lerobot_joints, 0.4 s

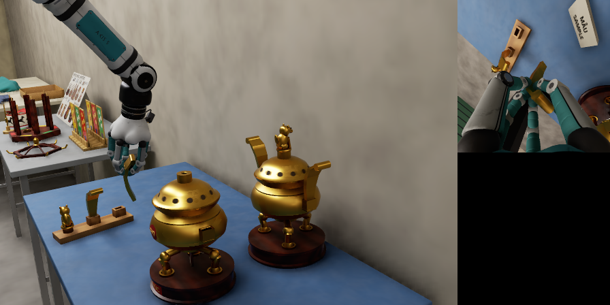R joints -46 40 96 21 50 109, 396 443 201, -25 14 -96, 19 -96 -19, 16, tips 0 -20 145, 9 -2 145, 10 10 145, -9 10 144, -9 -2 146. Torso joints 777. Base. Camera 590 -800 587, 6 96 -28, 100 -8 -6
{"j1.pos": -45.6, "j2.pos": 40.3, "j3.pos": 95.7, "j4.pos": 21.0, "j5.pos": 50.1, "j6.pos": 109.0, "grip.pos": 10, "thumb_x.pos": 0.0, "thumb_y.pos": -20.4, "thumb_z.pos": 144.8, "index_x.pos": 9.3, "index_y.pos": -2.4, "index_z.pos": 145.5, "middle_x.pos": 9.7, "middle_y.pos": 9.6, "middle_z.pos": 145.2, "ring_x.pos": -9.1, "ring_y.pos": 9.9, "ring_z.pos": 144.2, "little_x.pos": -8.7, "little_y.pos": -2.3, "little_z.pos": 146.4, "t1.pos": 777.1, "forward.pos": 0.0, "left.pos": 0.0, "turn_left.pos": 0.0}

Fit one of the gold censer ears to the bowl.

{"j1.pos": -46.6, "j2.pos": 38.3, "j3.pos": 95.0, "j4.pos": 6.4, "j5.pos": 54.3, "j6.pos": 92.7, "grip.pos": 1, "thumb_x.pos": 0.0, "thumb_y.pos": -3.9, "thumb_z.pos": 135.2, "index_x.pos": -17.7, "index_y.pos": 1.8, "index_z.pos": 125.5, "middle_x.pos": -10.3, "middle_y.pos": -7.4, "middle_z.pos": 127.2, "ring_x.pos": 7.9, "ring_y.pos": -4.1, "ring_z.pos": 129.2, "little_x.pos": 22.3, "little_y.pos": -0.3, "little_z.pos": 122.4, "t1.pos": 777.2, "forward.pos": -0.1, "left.pos": 0.2, "turn_left.pos": 0.0}
